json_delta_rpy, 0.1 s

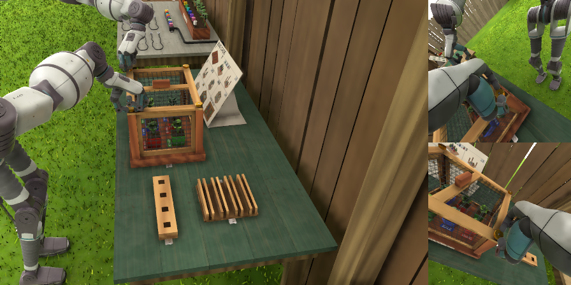R 540 -189 246, 0 2 -100, 100 -4 0, 6, tips 20 39 132, 27 75 134, 9 55 79. L 540 166 252, 1 0 -100, 44 90 0, 10, tips 30 -35 134, 26 -75 136, 8 -56 79. Base. Camera 576 -1373 939, 18 80 -58, 98 -20 3

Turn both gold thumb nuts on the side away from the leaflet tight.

{"right": {"position": {"x": 0.6, "y": -0.4, "z": -0.1}, "rotation": {"roll": -0.2, "pitch": 0.2, "yaw": -1.0}, "grip": 0.00}, "left": {"position": {"x": -0.5, "y": 0.3, "z": 0.1}, "rotation": {"roll": -0.1, "pitch": 0.0, "yaw": -1.0}, "grip": 0.00, "thumb": {"thumb_x": -1.8, "thumb_y": 0.3, "thumb_z": 0.0}}}
